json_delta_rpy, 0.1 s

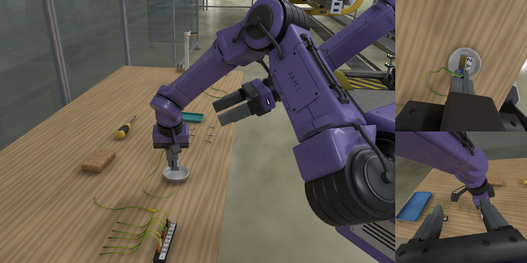R 459 195 256, 39 83 -40, 91 -42 2, 70. L 591 266 70, 22 -13 -97, -50 -87 1, 4. Camera -135 623 563, 77 -47 -44, -52 -86 0

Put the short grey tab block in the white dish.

{"left": {"position": {"x": 1.0, "y": -1.1, "z": -6.8}, "grip": 0.00}}
